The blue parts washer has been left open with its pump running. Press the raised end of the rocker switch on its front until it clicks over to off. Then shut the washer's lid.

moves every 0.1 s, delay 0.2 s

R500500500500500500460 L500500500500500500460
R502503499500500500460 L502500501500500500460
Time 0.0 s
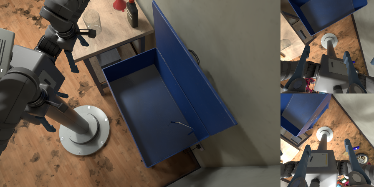C568 R417680303500600500480500402124e375648238 L431680365500600500480500402124e436652440

R505507497501501500460 L506500502499499499460
R511516493502502500460 L515500505499497498500
R518526489503503500460 L524500509498495497460
R526537485504504500460 L535500513497494496460
R532546483505505499460 L544500517496492495460
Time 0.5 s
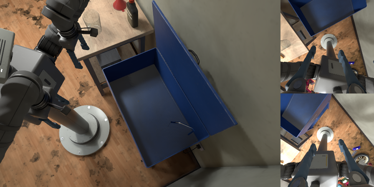C568 R420683301500600501479502402084e376650237 L434680366501600499482499402084e436652441

R535552482505506498460 L551500519495491494460
R536555481505507498460 L554500520495490494460
R536556482505508497460 L556499521495490494460
R536557483505508496460 L556499521496490493460
R535557483505508496500 L556498521496490493460
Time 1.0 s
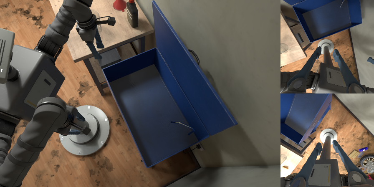C568 R434704294502600508471509405031e382664227 L454680373509599493494493400044e434656449

R534557484505508495500 L556498521496490493474
R534557484505509495500 L556499522495490493500
R534558485505509494500 L556499521495490493500
R533558485505509494500 L555499521495490493500
R533559485506509494500 L556499521495490493500
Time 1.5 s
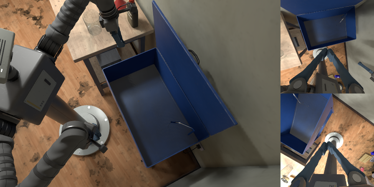C568 R449729287510598515460518410000e386682219 L478680383519597488508486401000e434660453

R532559485506510493500 L556499521496489492500
R532559485506511493500 L556500521496489493500
R531559485506511492500 L556499521496490493500
R531559485506511492500 L556500521495490493500
R530560485506510492500 L556500521495490492500
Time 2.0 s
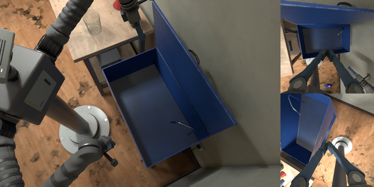C568 R463754280521595521450529419000e386700214 L503679392530594485522478405000e437664454

R529560484506510492500 L555500521495490492500
R528561484506510492500 L556500521495490493500
R527561483506511491500 L556501521495490493500
R525561482506511491500 L556502521495489493500
R524561481506511490500 L555502521496490493500
